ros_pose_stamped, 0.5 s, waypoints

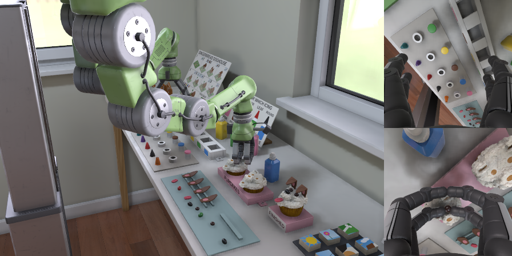R 523 89 63, 5 -5 -100, -64 -77 0, 0, tips 18 -7 130, 18 6 130, -18 11 131, -18 -12 131. L 415 539 167, 0 0 -100, 86 -50 0, 126, tips 18 74 147, 18 -74 147, -18 -74 147, -18 74 147. Base. Camera -33 -890 639, 33 87 -37, 93 -36 -2
right_pose: {position: {x: 0.5231, y: 0.0893, z: 0.0627}, orientation: {x: 0.939, y: -0.342, z: 0.033, w: 0.014}}
right_gripper: {position: 0.0000}
right_thumb: {thumb_x: 0.0181, thumb_y: -0.0073, thumb_z: 0.1303}
right_index: {index_x: 0.0184, index_y: 0.0056, index_z: 0.1303}
right_middle: {middle_x: -0.0184, middle_y: 0.0110, middle_z: 0.1307}
right_ring: {ring_x: -0.0184, ring_y: -0.0121, ring_z: 0.1307}
left_pose: {position: {x: 0.4151, y: 0.5395, z: 0.1669}, orientation: {x: 0.867, y: 0.498, z: 0.000, w: 0.001}}
left_gripper: {position: 0.1261}
left_thumb: {thumb_x: 0.0184, thumb_y: 0.0740, thumb_z: 0.1466}
left_index: {index_x: 0.0184, index_y: -0.0741, index_z: 0.1465}
left_middle: {middle_x: -0.0184, middle_y: -0.0741, middle_z: 0.1465}
left_ring: {ring_x: -0.0184, ring_y: 0.0741, ring_z: 0.1465}
base: {forward: 0.0000, left: 0.0000, turn_left: 0.000}

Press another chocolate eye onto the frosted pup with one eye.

right_pose: {position: {x: 0.5233, y: 0.0890, z: 0.0586}, orientation: {x: 0.939, y: -0.342, z: 0.033, w: 0.013}}
right_gripper: {position: 0.0154}
right_thumb: {thumb_x: 0.0181, thumb_y: -0.0156, thumb_z: 0.1304}
right_index: {index_x: 0.0184, index_y: 0.0164, index_z: 0.1299}
right_middle: {middle_x: -0.0184, middle_y: 0.0167, middle_z: 0.1303}
right_ring: {ring_x: -0.0184, ring_y: -0.0160, ring_z: 0.1304}
left_pose: {position: {x: 0.4149, y: 0.5393, z: 0.1671}, orientation: {x: 0.867, y: 0.498, z: 0.000, w: 0.001}}
base: {forward: -0.0002, left: -0.0002, turn_left: 0.000}
